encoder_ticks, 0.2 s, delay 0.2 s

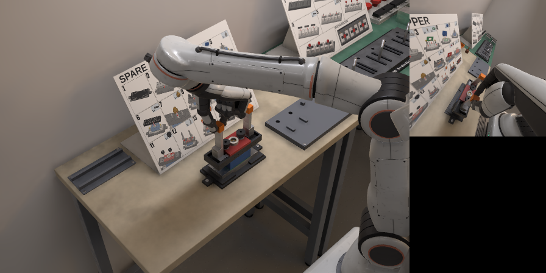R joints -31 5 87 -83 133 67, 502 113 190, 2 0 -100, 2 -100 0, 2, tips 21 50 176, 22 82 178, 9 64 89, -15 61 80, -31 60 72. Torso joints 345. Base. Camera -169 690 942, 58 -46 -67, -65 -76 -4
1698,2106,3034,1108,3564,2807,2,21,50,176,22,82,178,9,64,89,-15,61,80,-31,60,72,345,0,0,2048

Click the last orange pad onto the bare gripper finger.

1698,2112,3025,1096,3579,2783,0,23,66,171,26,66,173,9,64,89,-15,61,79,-31,60,72,345,0,0,2048
